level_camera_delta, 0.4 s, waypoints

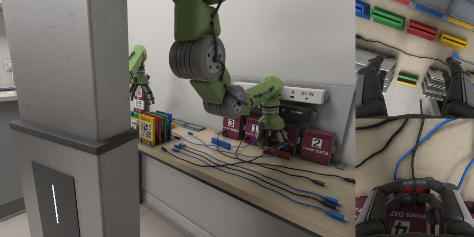R 390 345 816, 12 99 -7, -70 14 71, 0, tips 18 -5 129, 18 4 129, -18 10 129, -18 -11 129. L -206 225 1204, 0 100 2, 89 1 -46, 126, tips 18 74 147, 18 -74 147, -18 -74 147, -18 74 147. Base. Camera 367, 1 26 97, 100 -2 0

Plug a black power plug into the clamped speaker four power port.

R505501505501500499500t500518485i500472475m500472478r500529477 L499500499500500500500 B500500500
